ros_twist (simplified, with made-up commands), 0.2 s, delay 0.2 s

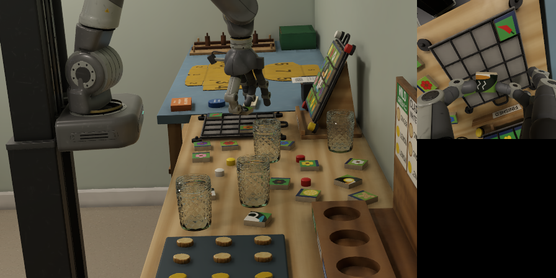R 447 129 62, 0 6 -100, 51 86 5, 35, tips 0 -31 158, 30 95 176, 0 28 161, -30 95 176. Base. Camera 326 -1764 563, 1 96 -30, 100 -3 -6

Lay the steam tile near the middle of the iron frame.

twist: {linear: {x: 0.026, y: 0.051, z: -0.052}, angular: {x: -0.01, y: -0.05, z: 0.66}}
gripper: {position: 0.020}
thumb: {thumb_x: 0.000, thumb_y: 0.000, thumb_z: 0.000}
index: {index_x: 0.000, index_y: 0.000, index_z: 0.000}
middle: {middle_x: 0.000, middle_y: 0.000, middle_z: 0.000}
ring: {ring_x: 0.000, ring_y: 0.000, ring_z: 0.000}
cmd_vel: {linear: {x: 0.000, y: 0.000}, angular: {z: 0.00}}
